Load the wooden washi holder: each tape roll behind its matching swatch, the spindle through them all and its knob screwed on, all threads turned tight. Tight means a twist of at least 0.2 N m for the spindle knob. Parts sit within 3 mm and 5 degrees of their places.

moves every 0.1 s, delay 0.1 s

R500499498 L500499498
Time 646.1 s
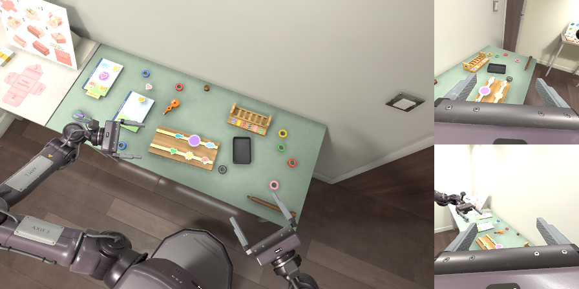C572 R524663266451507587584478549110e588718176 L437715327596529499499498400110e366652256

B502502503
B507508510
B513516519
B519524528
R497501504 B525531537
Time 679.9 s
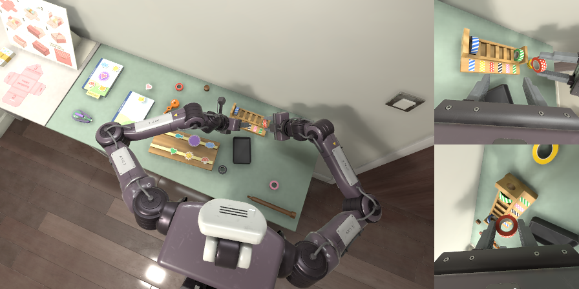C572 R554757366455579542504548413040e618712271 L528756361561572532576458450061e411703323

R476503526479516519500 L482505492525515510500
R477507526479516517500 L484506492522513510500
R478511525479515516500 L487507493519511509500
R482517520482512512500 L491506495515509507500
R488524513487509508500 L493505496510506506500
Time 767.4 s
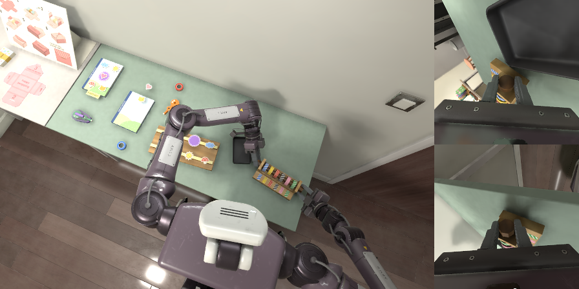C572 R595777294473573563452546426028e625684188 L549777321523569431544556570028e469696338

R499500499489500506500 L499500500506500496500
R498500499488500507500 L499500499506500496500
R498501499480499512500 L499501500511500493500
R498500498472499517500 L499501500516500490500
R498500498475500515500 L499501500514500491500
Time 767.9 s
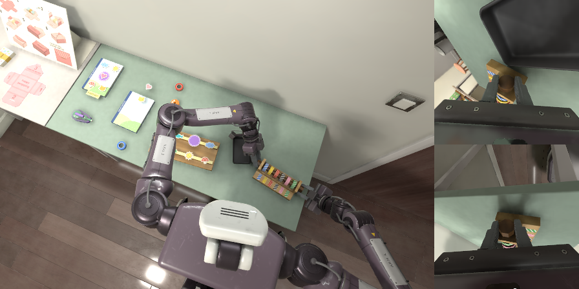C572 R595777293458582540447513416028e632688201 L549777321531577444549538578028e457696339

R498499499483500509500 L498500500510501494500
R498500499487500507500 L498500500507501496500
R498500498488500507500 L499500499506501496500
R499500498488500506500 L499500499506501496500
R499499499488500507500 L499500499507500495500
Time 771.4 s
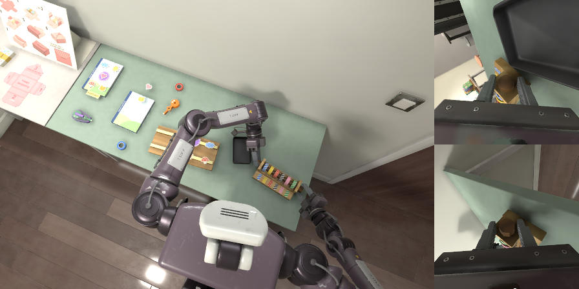C572 R595776294484559579462571440039e623685184 L549776321515558420537572559039e485696333

L498500499
hold
R498499500
hold
R499499500500500500479 L499499499500500499480
R499499500499500501500 L498499499501500499500
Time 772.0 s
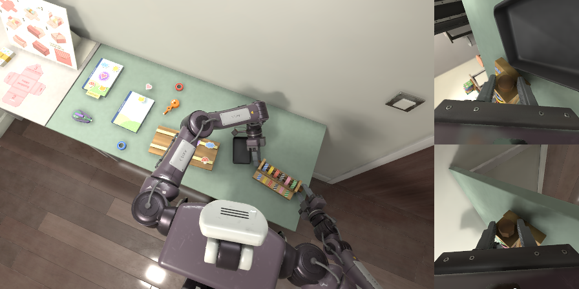C572 R595776294485558580463572441039e623685185 L549776321515558420537572559039e485696333

R498499500498500501500 L498500499502500499500
R498499500498500501500e503497505 L498500499503500498500
R498500500498500502500e504497505 L498500499503500498500
R498500500497500502500e502499503 L498500499502500498500
R499499500497500502500 L499500499503500498500
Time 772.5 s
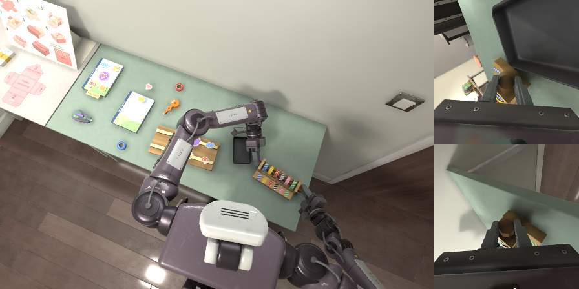C572 R595776294483560578461569439028e624684186 L549777321517560422539568562029e480697335

R499499499496500502500 L499500499503500498500
R499499499495500503500 L499500499503500498500
R498500499495500503500 L499500499503500498500
R498500499495500503500 L499500499503500498500
R498500499494500503500 L498500499503500498500
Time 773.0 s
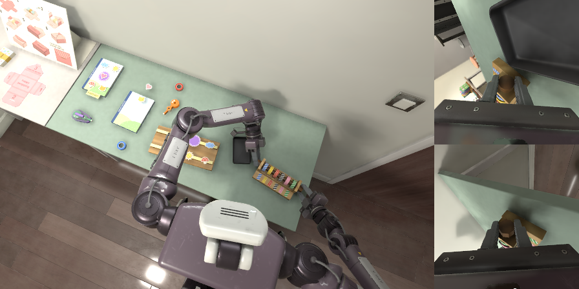C572 R595776294480565573457561434028e624684186 L549777321519564425541564565029e476697336

R499500500494499504500 L499500499503500498500
R499500500493500505500 L499500499505500497500
R498499499491500506500 L499500499506500496500
R498500499489500506500 L499500499506500496500
R499500499489500506500 L499500499506500496500
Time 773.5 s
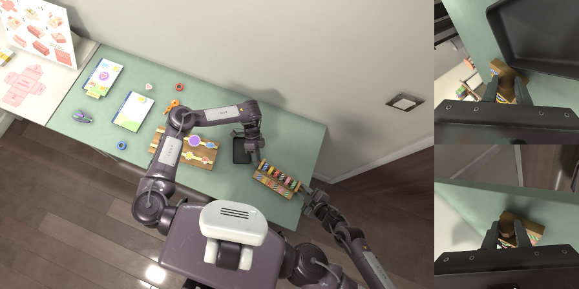C572 R595777294473573563453547425028e625685188 L549777321523569431544556570029e468697338

R499499499489500506500 L499500500506500496500
R499499499489500506500 L499500500506500496500
R499500499489500507500 L499500500507500496500
R499499499500500500500 L499499499500500500500
R499500500505500496500
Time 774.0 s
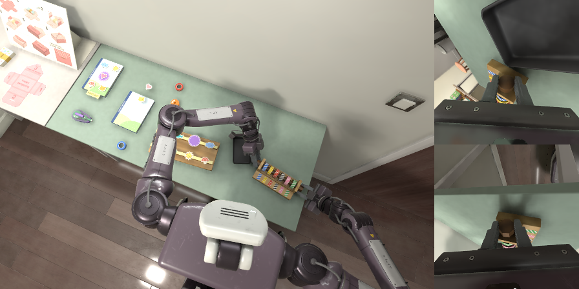C572 R595777294464580549448527419027e628686192 L549777321528574438547546576029e463698339

hold
hold
hold
R499500499495500502500 L499500500506500496500
R499500499491500505500 L499500500513500492500
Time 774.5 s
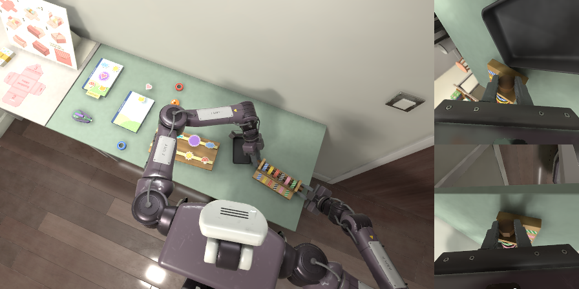C572 R595777294466579550449529419027e628686192 L549777321528574439548544576029e462698339

R498500499489500506500 L499500501517500489500
R498500499489500506500 L499499501516501489500
L499499501511501493500
hold
R499500498498500501500
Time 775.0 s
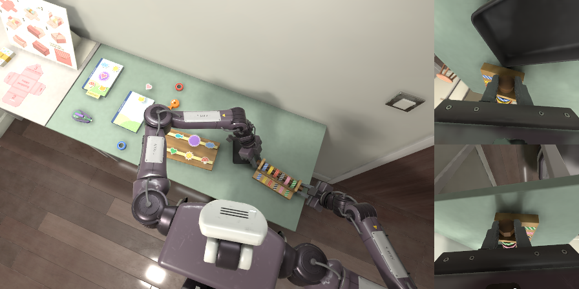C572 R594776294460582541447516416026e630687197 L549777322538581455552521583028e451698339

hold
hold
R499500498494500503500 L500499500508500495500
R499500498489500506500 L500499500515500491500
R498500499487500507500 L499499501517500489500
R498500499488501507500 L499498501516500489500e478499497
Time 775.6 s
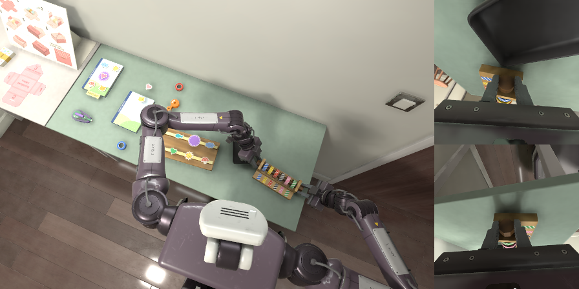C572 R594777293455583533447505415026e632688203 L549777322544583466553507585028e445699338

R498500499492501505500 L499499501511500492500
L499499500
hold
L499500499502500499500
hold
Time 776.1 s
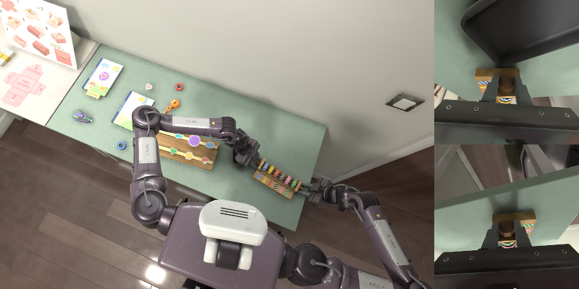C572 R594776294452583527447497415026e633689205 L549777322551582475553493585028e442698338

hold
hold
hold
hold
hold
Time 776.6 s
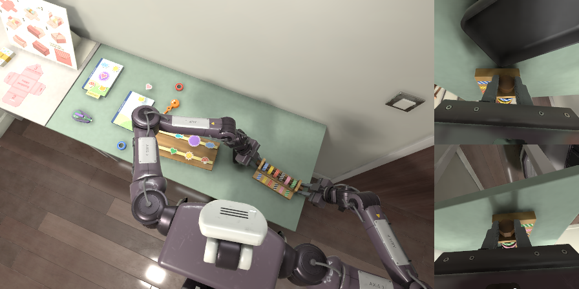C572 R594776294452583527447497415026e633689205 L549777322551582476553492585028e441698338

hold
hold
hold
hold
hold
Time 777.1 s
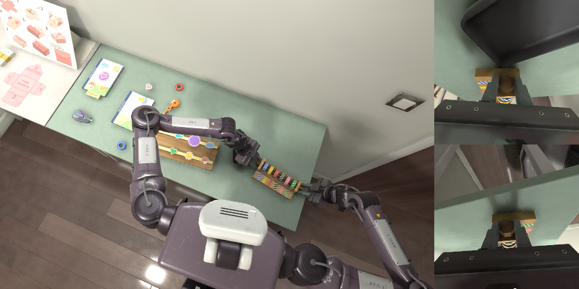C572 R594776293451583527447497415026e633689205 L549777322551582476553492584028e441698338

hold
hold
R499500499495500503500 L499499500502500499500
R499500498491500505500 L499499500504500498500
R498501498489501506500 L499500500506501497500
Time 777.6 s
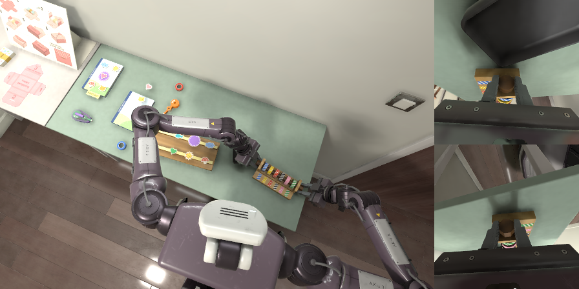C572 R594776294450583524448493415026e634689208 L549777322552582477553491584028e441698338

R498501498489501506500 L499500500506501496500
hold
R498500499
R498500499498501502500 L499500500502500499500
hold
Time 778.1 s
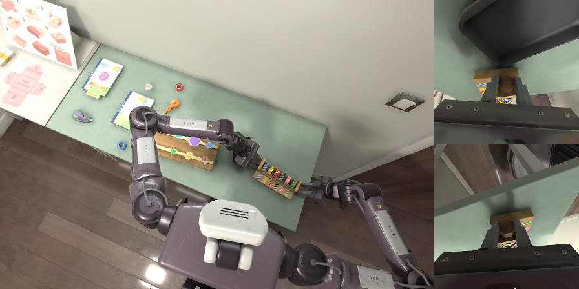C572 R594777293445582517448482417027e635690212 L549777322554582480553485584028e439699337

hold
hold
hold
hold
hold
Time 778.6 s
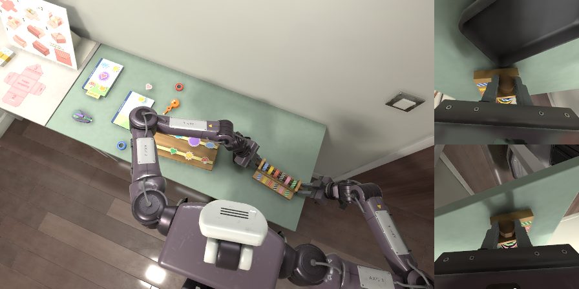C572 R594777293445582517448482417027e635690212 L549777322554582481553484583028e439699337

hold
hold
R499500499498500501526 L499499500501500500525
hold
hold
hold
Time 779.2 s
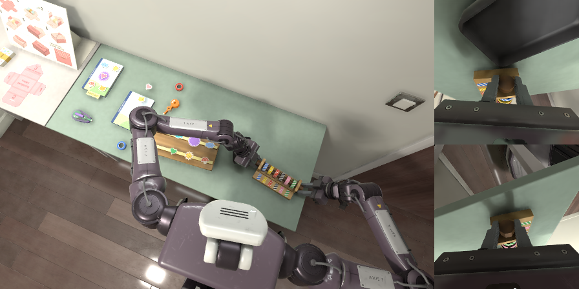C572 R594777293444582516448481417038e635691212 L549777322554582481553484583028e439699337

hold
hold
R500497499 L498498500
R506489497 L492490502
R514478494 L484479506
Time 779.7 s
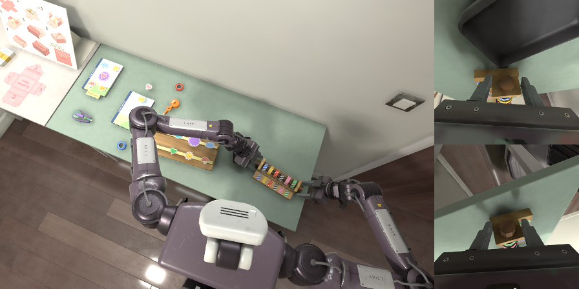C572 R595776293444581515448479417053e635690212 L549776322554582481553484583053e438698337

R521466490503500498500 L476466508498500501500
R525457489505500497500 L472457510496500502500
R524454488505500496500 L473454511495500503500e480474494
R520457489505500496500 L477456510495500503500
R515466492504500498500e495501488 L483465508496500502500
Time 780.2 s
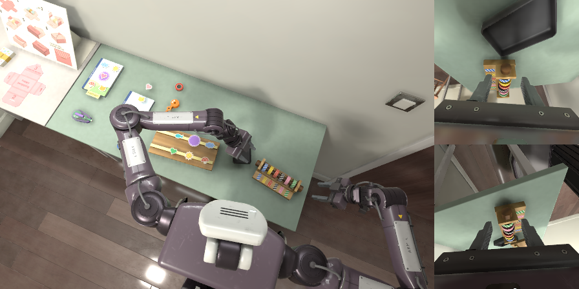C572 R607755288448583521447488416053e631687198 L536756328552582477553490584053e425686334

R510476495503500499500 L489476505497500502500
R505487498 L495487502
hold
hold
L498500500
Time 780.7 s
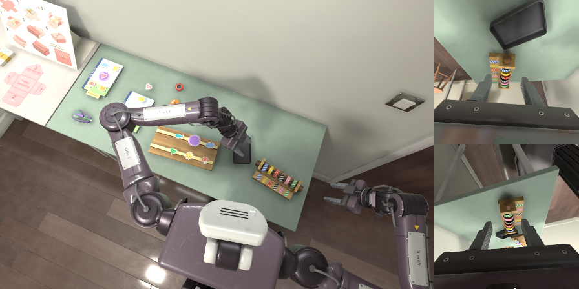C572 R611747286449583524447492416053e630687196 L533747330550583475553494585053e424683333

hold
hold
R498499499
hold
hold
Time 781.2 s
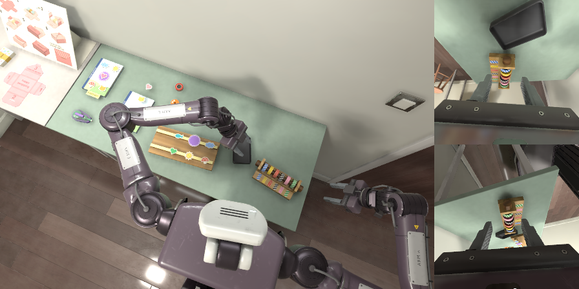C572 R611747286449583524447492416053e630687196 L532747330550583475553494585053e424684333

hold
hold
hold
hold
hold
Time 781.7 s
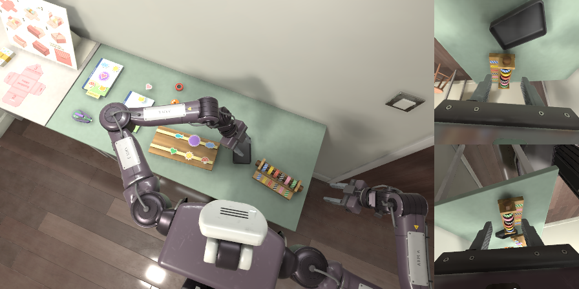C572 R611747286449583524447492416053e630687196 L532747330550583475553494585053e424684333

done
